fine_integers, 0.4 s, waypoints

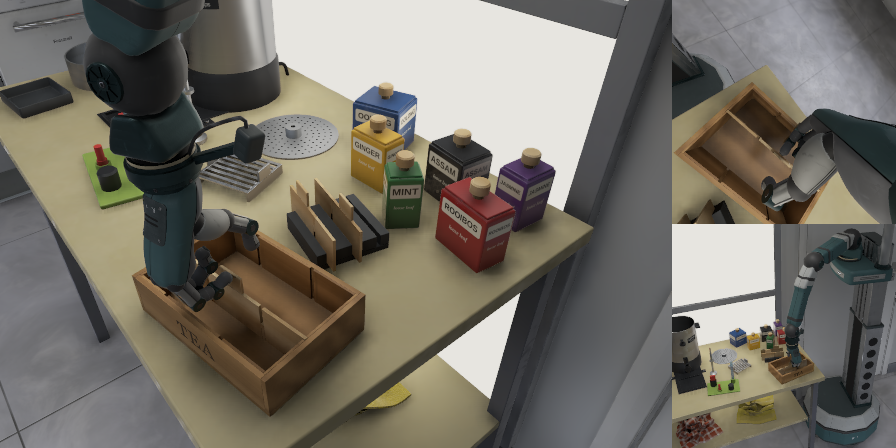R 457 256 77, 17 -59 -79, -29 74 -61, 23, tips 17 10 118, 19 54 108, 6 43 74. Camera 37 368 473, 68 -39 -62, -50 -87 -1
45709,25580,7705,-5065,28654,-9922,2342,1669,1042,11837,1917,5420,10762,632,4349,7411

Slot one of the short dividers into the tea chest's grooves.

49974,19964,11018,-2420,29388,-9995,1820,1597,1636,10682,1910,5422,10739,625,4354,7408
